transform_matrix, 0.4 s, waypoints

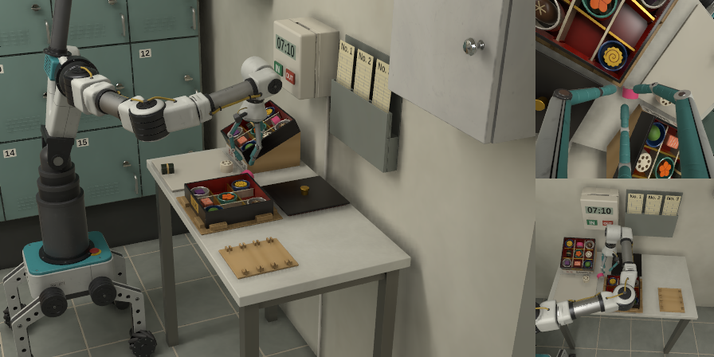R 526 -467 97, -5 14 -99, -4 99 14, 33, tips 0 -23 199, 20 11 199, -20 11 199. Base. Camera -275 -2468 1047, 36 83 -43, 92 -40 0
matrix: -0.998 -0.040 -0.054 0.526 -0.047 0.989 0.141 -0.467 0.048 0.144 -0.988 0.097; gripper: 0.033; thumb: 0.000 -0.023 0.199; index: 0.020 0.011 0.199; middle: -0.020 0.011 0.199
base: 0.000 0.000 0.000

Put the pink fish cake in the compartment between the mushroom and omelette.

matrix: -0.840 0.539 -0.062 0.538 0.522 0.834 0.180 -0.455 0.148 0.119 -0.982 0.095; thumb: 0.000 -0.023 0.200; index: 0.020 0.012 0.199; middle: -0.020 0.012 0.199
